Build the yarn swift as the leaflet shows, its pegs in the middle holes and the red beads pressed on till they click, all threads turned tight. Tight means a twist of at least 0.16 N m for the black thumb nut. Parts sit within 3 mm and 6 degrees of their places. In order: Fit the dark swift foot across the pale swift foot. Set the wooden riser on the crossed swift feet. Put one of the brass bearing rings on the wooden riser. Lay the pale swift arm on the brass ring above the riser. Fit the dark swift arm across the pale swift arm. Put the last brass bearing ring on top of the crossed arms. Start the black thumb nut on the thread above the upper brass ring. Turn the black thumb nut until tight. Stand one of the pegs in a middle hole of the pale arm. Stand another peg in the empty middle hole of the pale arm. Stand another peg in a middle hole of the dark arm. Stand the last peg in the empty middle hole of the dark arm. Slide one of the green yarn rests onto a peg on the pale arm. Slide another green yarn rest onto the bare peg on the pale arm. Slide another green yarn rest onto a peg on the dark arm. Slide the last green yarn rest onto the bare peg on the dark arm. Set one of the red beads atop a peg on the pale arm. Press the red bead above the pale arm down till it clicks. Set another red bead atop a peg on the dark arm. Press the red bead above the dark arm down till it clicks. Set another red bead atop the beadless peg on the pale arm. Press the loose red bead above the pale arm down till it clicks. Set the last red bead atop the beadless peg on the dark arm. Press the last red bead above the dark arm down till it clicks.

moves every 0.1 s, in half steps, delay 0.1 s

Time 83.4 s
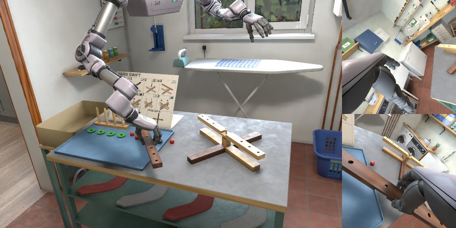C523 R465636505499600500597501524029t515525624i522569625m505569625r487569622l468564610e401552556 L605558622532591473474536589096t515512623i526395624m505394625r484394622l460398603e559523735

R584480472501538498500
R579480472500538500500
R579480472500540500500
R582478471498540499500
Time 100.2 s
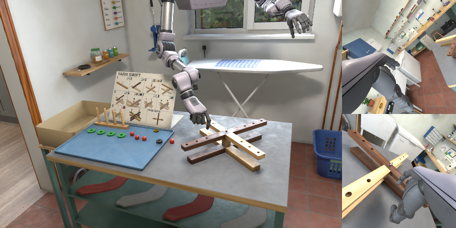C523 R517638542501600500563500422037t515512614i524584621m505544574r489540566l473537559e482567633 L659558633522591464503536593096t515512623i526395624m505394625r484394622l460398603e651523754

R406516571502476501500t500504497i499491491
R407524567502476501500t500502499i500496495
R407530567500476500500t500501500i500497499
R410532566500476500500
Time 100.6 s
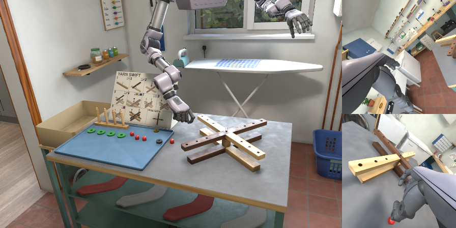C523 R498642556500600500575500434026t515518608i523575609m505544574r489540566l473537559e461563641 L659558633522591464503536593096t515512623i526395624m505394625r484394622l460398603e651523754

R410532566500476500500
R410532564501476498500
R410532566501476498500
R411532567500476500500
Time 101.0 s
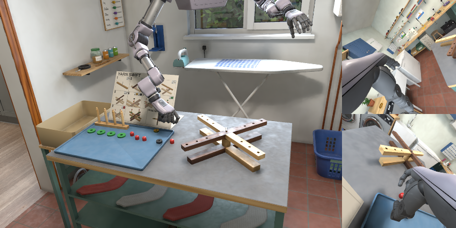C523 R479649570500600500586500448025t515519609i523574610m505544574r489540566l473537559e445554644 L659558633522591464503536593096t515512623i526395624m505394625r484394622l460398603e651523754

R423528558500480500500
R440520545500484500500
R463512527500490500500
R485506512502494501500
